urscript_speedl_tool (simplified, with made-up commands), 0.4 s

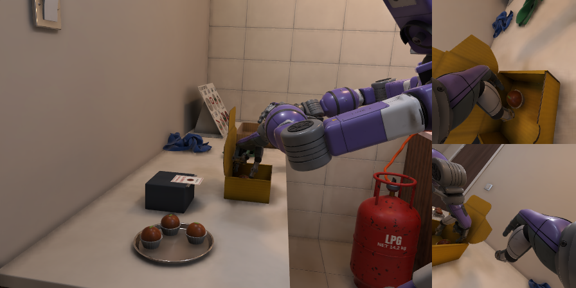R 190 222 1293, -69 67 -27, -63 -74 -24, 25, tips 15 19 124, 15 74 126, 6 43 74, -10 40 66. L 104 341 1104, -24 95 -19, 64 0 -77, 36, tips 15 -12 125, 15 -82 125, 6 -43 73, -10 -40 66. Base. Camera 399, 1 22 97, 100 -5 0

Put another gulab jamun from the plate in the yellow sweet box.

right: speedl(in_tool([0.000, 0.000, 0.000, 0.00, 0.00, 0.00]), a=5)
right: rq_move(190)
right: set_thumb([0.000, 0.000, 0.000])
right: set_index([0.000, 0.000, 0.000])
right: set_middle([0.000, 0.000, 0.000])
right: set_ring([0.000, 0.000, 0.000])
left: speedl(in_tool([-0.140, 0.125, -0.034, 0.04, -0.09, 0.10]), a=5)
left: rq_move(154)
left: set_thumb([0.000, 0.000, 0.000])
left: set_index([0.000, 0.000, 0.000])
left: set_middle([0.000, 0.000, 0.000])
left: set_ring([0.000, 0.000, 0.000])
set_base([0.000, 0.000, 0.000])
